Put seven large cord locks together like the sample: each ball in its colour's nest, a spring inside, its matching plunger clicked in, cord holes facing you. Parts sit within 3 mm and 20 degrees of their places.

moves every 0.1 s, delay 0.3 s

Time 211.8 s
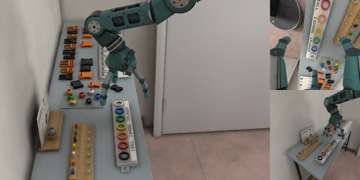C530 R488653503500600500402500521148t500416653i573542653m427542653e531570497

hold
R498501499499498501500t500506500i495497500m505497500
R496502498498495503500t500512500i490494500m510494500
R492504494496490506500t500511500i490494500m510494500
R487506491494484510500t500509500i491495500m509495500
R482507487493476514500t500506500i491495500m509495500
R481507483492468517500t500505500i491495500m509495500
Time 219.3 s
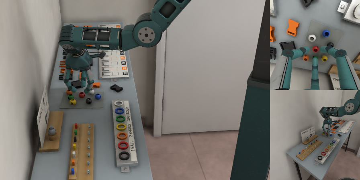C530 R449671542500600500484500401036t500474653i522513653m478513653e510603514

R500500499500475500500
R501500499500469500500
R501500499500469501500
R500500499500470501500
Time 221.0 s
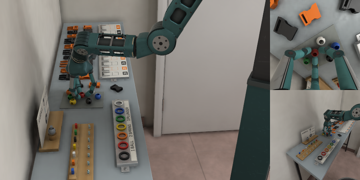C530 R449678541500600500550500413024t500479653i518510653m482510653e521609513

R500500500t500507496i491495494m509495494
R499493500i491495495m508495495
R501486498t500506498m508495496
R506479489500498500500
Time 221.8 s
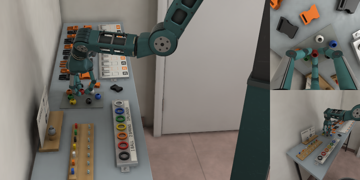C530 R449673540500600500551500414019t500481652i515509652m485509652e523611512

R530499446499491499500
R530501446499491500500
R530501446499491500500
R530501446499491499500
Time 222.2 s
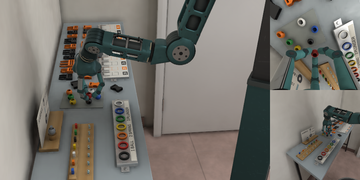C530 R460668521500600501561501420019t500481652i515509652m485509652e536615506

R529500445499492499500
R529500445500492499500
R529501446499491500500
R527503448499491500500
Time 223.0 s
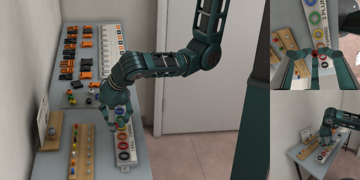C530 R485668475499600501579501439019t500481652i515509652m485509652e552618502

hold
hold
hold
R499503500t500503499i496498499m504498499
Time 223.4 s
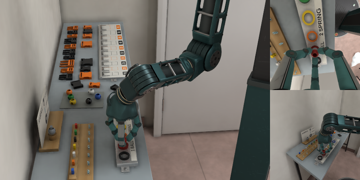C530 R490673465500600500582500443019t500481652i515509652m485509652e552618501

R499507500t500499500i499500500m501500500
R499506500i501500500m499500500
Rt500498500i501501500m499501500
Rt500498500i502501500m498501500
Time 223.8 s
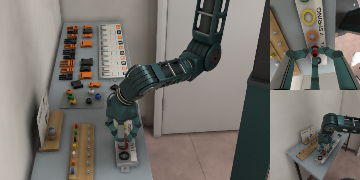C530 R490673465500600500582500443020t500481652i515509652m484509652e552618501

Rt500497500i503502500m498501500
Rt500495500i507504500m495503500
R500499501i508505501
R500493501i505503500
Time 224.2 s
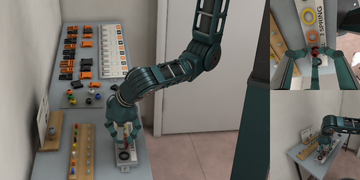C530 R490674465500600500582500443024t500479652i516509652m483510653e552618501

R498486503t500499500i501501500m498501500
R490485515500502500500
R480488529500505500500
R472493543500507500500
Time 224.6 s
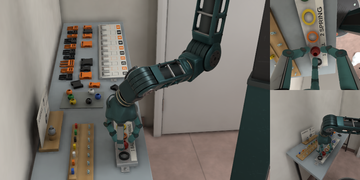C530 R490673465500600500582500443036t500474653i524514652m478513653e552618501

R466497551500508500500
R463500555501509500500
R463500555501509501500
R463500555501509501500
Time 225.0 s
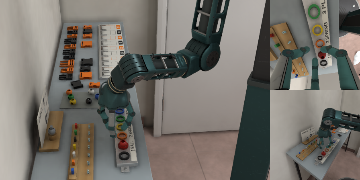C530 R482668476500600499579499438036t500474653i523513652m477513653e551618502

R463500555501509501500
R463500555501509500500
R463500556501509500500
R463500556501508501500
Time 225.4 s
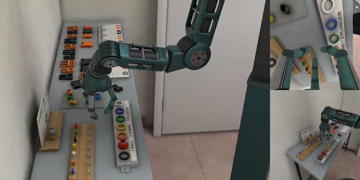C530 R466668500500600499570499428036t500474653i523513652m477513653e543617503

R463500555501508501500
R464501552501509501500
R467502548500508501500
R475505536500506500500
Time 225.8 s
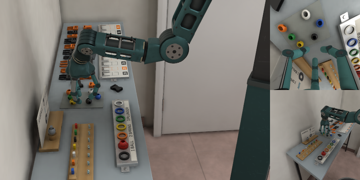C530 R451668524501600500560499420036t500474653i523513652m477513653e527612507

R485508522501504500500
R493506509
R498502502
hold
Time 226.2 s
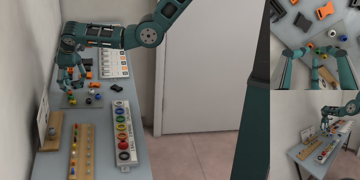C530 R438670544501600499551499414036t500474653i523513652m477513653e510603516

hold
hold
hold
R499500500
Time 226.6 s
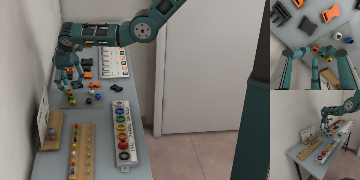C530 R436671547500600500549500413036t500474653i523513652m477513653e508601517

hold
hold
hold
R500512500t500505500i496498500m505497500
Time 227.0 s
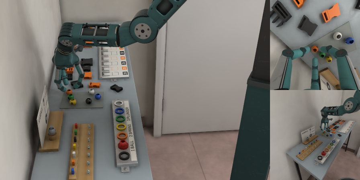C530 R436671547500600500549500413036t500474653i523513652m477513653e508601517

R501522500
R501517500t500505500i496498500
R500507500t500505500i496498500m505497500
Rt500505500i496498500m505497500
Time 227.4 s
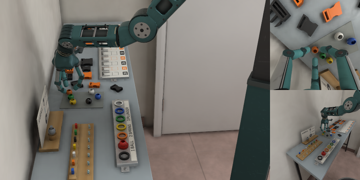C530 R436675547501600500549500413032t500476653i522512652m479512653e507600517

Rt500505500i496498500m505497500
Rt500501500i499500500m501499500
R500499500t500504498i495497498m506497497
R500493500t500507496i491495495m510494494
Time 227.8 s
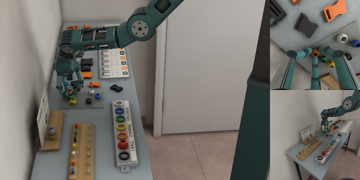C530 R436678547500600500549500413021t500482653i518510653m484509653e506599518

R501486498
R507480490500501500500
R515477480500503500500m508495496
R526483467500504500500
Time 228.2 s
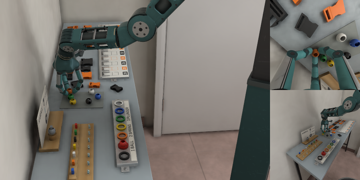C530 R436676547500600500549500413019t500483652i517510652m485509653e506600517

R534491456500504500500
R538498451500504500500
R538500450499504499500
R538501450499505499500
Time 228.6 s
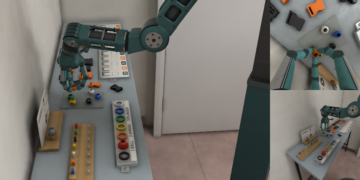C530 R444668536500600500546501411019t500483652i517510652m485509652e515606513

R538501450500505499500
R538501450500505499500
R538501449499505499500
R538501450499505499500
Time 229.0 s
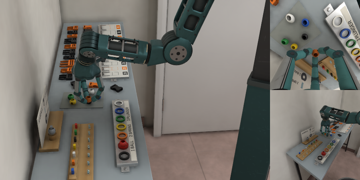C530 R460667515499600500540501408019t500483652i517510652m485509652e531614505

R538501451500504500500
R536503453500504500500
R532506457499504499500
R523511470499503499500
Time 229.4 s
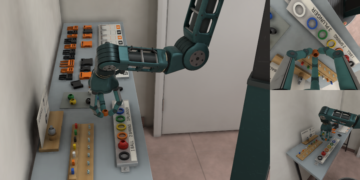C530 R476667494499600501533501406019t500483652i517510652m485509652e542616501

R512514483499502499500
R505510493
R501504498
hold
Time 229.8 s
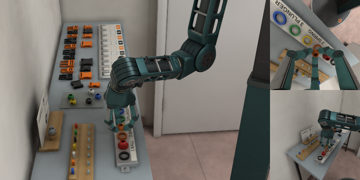C530 R488671478499600501529501404019t500483652i517510652m485509652e547617499

hold
R499504500t500504498i494497497m506496497
R499508500t500501499i498499499m502499499
R499506500t500499500i501500500m499500500
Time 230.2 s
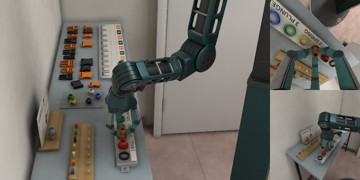C530 R489672477500600500528500404019t500483652i517510652m485509652e547617499

Rt500499500m499501500
R500501500t500498500i502501500m499501500
Rt500498500i502501500m498501500
Rt500494500i506503501m495503500
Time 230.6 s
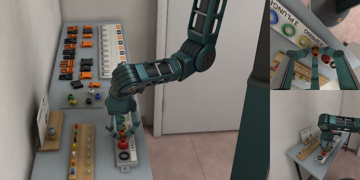C530 R488674477500600500528500404022t500482652i518510652m484509653e547617498

R500499500t500494500i508505501m494503500
R500492501t500495500i505503501
R497486503500501500500i501500500
R487485514500505500500
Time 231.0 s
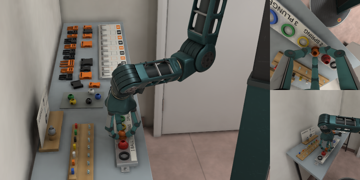C530 R488675477500600500528500404030t500477652i521512652m480511653e547617498

R475488527500510500500
R465493539500514500500
R458498546501516500500
R455500550501517500500
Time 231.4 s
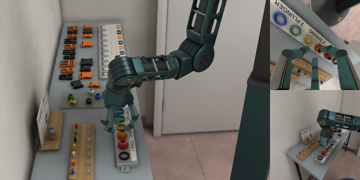C530 R485669481500600500523500403037t500474652i524514652m477513653e546617498

R455500550501517500500
R455500549501518501500
R455500549501518501500
R457500548500517500500
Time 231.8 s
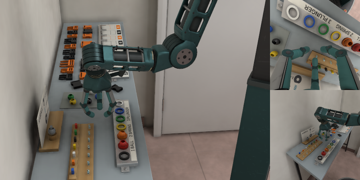C530 R467668501501600499500499400037t500474652i523513652m477513653e533614499

R460501544500515500500
R470505533501511501500
R483509520501507501500
R493507508501504500500
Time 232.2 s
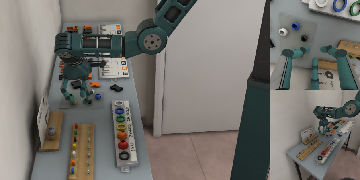C530 R448669522501600499474499403037t500474652i523513652m477513653e512605505

hold
hold
hold
hold
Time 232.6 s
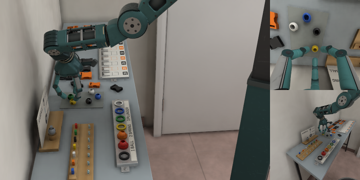C530 R441671529501600500465500406037t500474652i523513652m477513653e498594509

hold
R500512500t500504500i496498500m505497500
R501522500
R501517500t500504500i496498500m505497499
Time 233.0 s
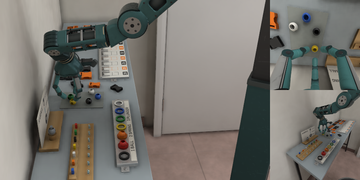C530 R441671529500600500465500406037t500474652i523513652m477513653e498593509

R500507500t500504500i496497500m505497499
Rt500504500i496498500m505497500
Rt500504500i496497500
Rt500504500i495497500m504498500
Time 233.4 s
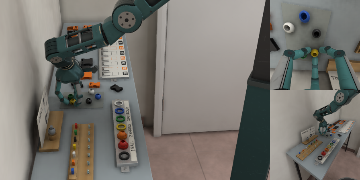C530 R442678529501600500465500406027t500478652i519511652m482510652e494589509

R500499500t500501500i498499499m503499499
R500493500t500504498i494496496m507496496
R501486499500498500500t500506497i491495495m509495495
R505483496500491500500
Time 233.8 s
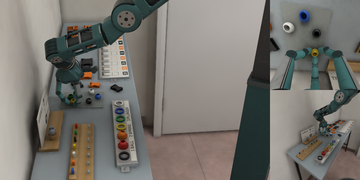C530 R442678529500600500465500406020t500481653i516509653m485508653e493589509

R510483492500484500500t500506497m507496496
R515484488500479500500
R520488483500474500500
R524494479500471500500i492495496
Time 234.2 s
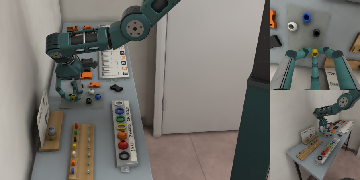C530 R443672528500600500473500404018t500482652i516509652m486508652e500596509

R526498477500470500500
R527499476500469500500
R527500476499469500500
R527500477499470500500
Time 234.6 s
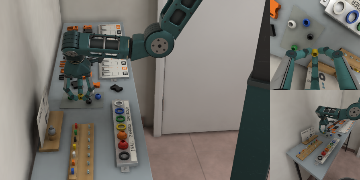C530 R452668520500600500512500401018t500482652i516509652m486508652e517608505

R526500477500470500500
R526501477500470500500
R527501477499470500500
R527500477499470500500
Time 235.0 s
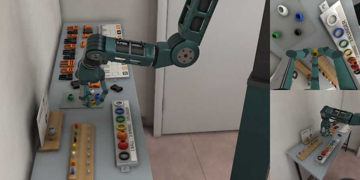C530 R463667510500600500554500416018t500482652i516509652m486508652e536615504

R527500477500470500500
R526501477500470500500
R526503477499470500500
R524506479499472499500
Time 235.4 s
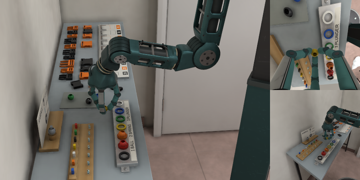C530 R475667500500600500586500448018t500482652i516509652m486508652e552618505

R518512484500477499500
R511513490500484500500
R506509495499492500500
hold
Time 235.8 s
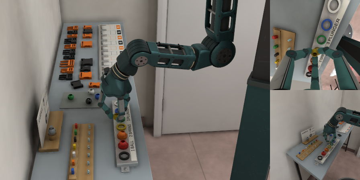C530 R485669491500600500599500488018t500482652i516509652m486508652e565618508

hold
hold
R500500500500500500500
Rt500505498i493495497m506496497
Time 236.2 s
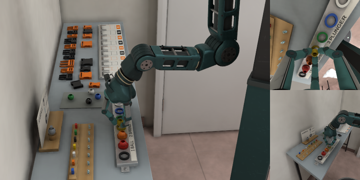C530 R487672489500600500600500499018t500482652i516509652m486508652e568617509

R500503500t500502499i497498499m503498499
R501507500t500499500i501500500m499500500
R501506500t500499500
Rt500498500i501501500m499501500
R500501500t500498500i502501500m498501500
Rt500496500i503502500m496502500
